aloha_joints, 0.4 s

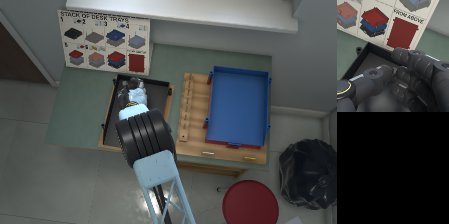R joints -32 69 2 92 22 -33 71, 830 434 176, 73 25 -63, 40 -91 11, 3, tips 0 -13 175, 30 7 177, 0 14 179, -30 7 177. Torso joints 752. Camera 283 157 1522, 33 7 -94, 21 -98 0
[-0.554, 1.201, 0.026, 1.603, 0.380, -0.568, 1.232, 0.02, 0.000, -0.013, 0.175, 0.030, 0.007, 0.177, 0.000, 0.014, 0.179, -0.030, 0.007, 0.177, 0.752]

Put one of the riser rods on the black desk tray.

[-0.577, 1.276, 0.036, 1.349, 0.358, -0.386, 1.161, 0.00, 0.000, -0.008, 0.174, 0.030, 0.007, 0.177, 0.000, 0.004, 0.175, -0.030, 0.007, 0.177, 0.752]
